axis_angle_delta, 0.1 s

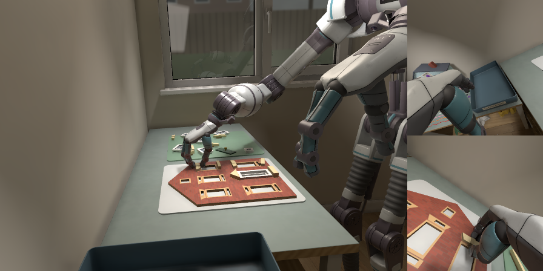R 712 -193 34, 4 -1 -100, 98 -21 4, 17, tips 21 39 153, 30 76 154, 6 76 154. L 673 483 282, 0 0 -100, -100 0 0, 119, tips 21 13 152, 30 -130 154, 6 -130 154. Base. Camera 977 781 418, -28 -92 -26, -95 30 -5

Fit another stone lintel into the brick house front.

right position: 0.0 0.0 1.2; gripper: 2.1; thumb: 0.0 -0.2 0.0; index: 0.0 0.2 0.0; middle: 0.0 0.3 0.0
left position: 0.0 0.0 0.0
base: 0.0 0.0 0.0
